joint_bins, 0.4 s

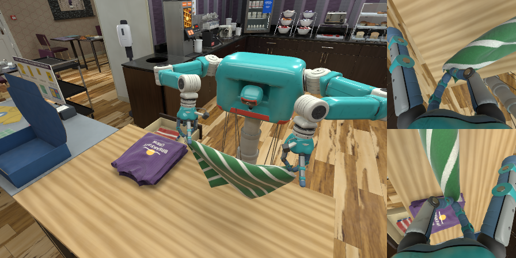R joints 84 43 -62 90 -99 92 -66, 534 -139 1100, 22 3 -97, 62 -78 11, 0, tips 0 -4 121, 96 0 108, 0 9 122, -95 0 110. L joints 81 62 -66 96 -92 89 -15, 521 271 1095, 17 0 -99, 39 -92 7, 0, tips 0 4 122, 95 0 109, 0 -9 122, -96 0 108. Torso joints 510. Base. Camera 1112 254 1590, -71 -44 -55, -51 86 -2

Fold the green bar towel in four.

128 128 128 128 128 128 128 0 128 128 128 128 128 128 128 128 128 128 128 128 128 128 128 128 128 128 128 0 128 128 128 128 128 128 128 128 128 128 128 128 128 128 128 128
